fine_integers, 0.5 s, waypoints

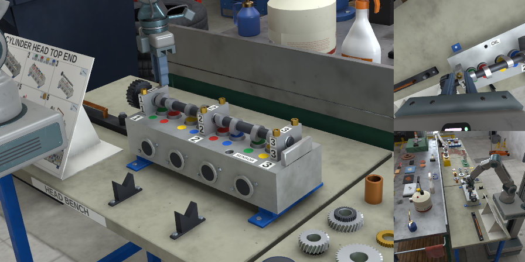R 435 -160 190, 0 0 -100, -33 -95 0, 23. Base. Camera -470 -1262 712, 61 67 -43, 71 -70 -9
43461,-16016,19039,30971,-5206,30,2314,0,0,0

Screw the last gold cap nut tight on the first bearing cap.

43415,-16022,19104,29197,11616,16,2314,-5,-5,-6
